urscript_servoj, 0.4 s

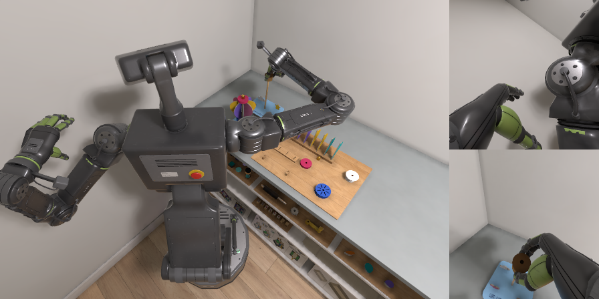R joints 92 74 -80 114 59 -75 92, 517 -352 224, 28 29 -92, 74 -67 1, 30, tips 16 23 125, 24 68 125, 6 68 125, -10 43 56, -22 42 50. L joints 138 138 -10 130 148 -110 7, 9 343 374, 69 14 -71, -73 17 -66, 96, tips 15 12 123, 21 -106 124, 4 -106 125, -13 -107 122, -28 -104 102. Torso joints 439. Base. Camera -441 -162 879, 61 3 -79, 0 -100 -4
servoj([1.6004, 1.2925, -1.4039, 1.9873, 1.0377, -1.3053, 1.6093]) # right
rq_move(174) # right
set_thumb([0.016, 0.023, 0.125]) # right
set_index([0.024, 0.068, 0.125]) # right
set_middle([0.006, 0.068, 0.125]) # right
set_ring([-0.010, 0.043, 0.056]) # right
set_little([-0.022, 0.042, 0.050]) # right
servoj([2.4163, 2.4146, -0.1790, 2.2755, 2.5787, -1.9163, 0.1273]) # left
rq_move(0) # left
set_thumb([0.015, 0.012, 0.123]) # left
set_index([0.021, -0.106, 0.124]) # left
set_middle([0.004, -0.106, 0.125]) # left
set_ring([-0.013, -0.107, 0.122]) # left
set_little([-0.028, -0.104, 0.102]) # left
set_torso([0.439])
set_base([0.000, 0.000, 0.0000])

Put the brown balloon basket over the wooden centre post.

servoj([1.5295, 1.3070, -1.4297, 2.0040, 0.9716, -1.2383, 1.6528]) # right
rq_move(213) # right
set_thumb([0.017, 0.036, 0.122]) # right
set_index([0.023, 0.062, 0.124]) # right
set_middle([0.006, 0.061, 0.123]) # right
set_little([-0.021, 0.041, 0.051]) # right
set_base([0.000, 0.000, 0.0001])
